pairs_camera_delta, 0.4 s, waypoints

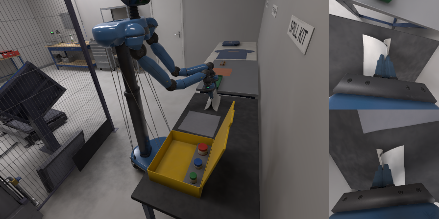R 418 -109 1458, 35 84 41, -85 10 51, 4. L 497 -214 1608, 35 84 41, 85 -10 -51, 4. Base. Camera 1702, -10 -84 -54

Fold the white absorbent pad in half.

R: position x=+3 y=-19 z=-14 rotation rx=-4.9 ry=+7.0 rz=-9.2 grip=+2 | L: position x=+3 y=-19 z=-15 rotation rx=-4.9 ry=+6.6 rz=-9.4 grip=+2 | base forward=+0 left=+0 turn_left=+0.0
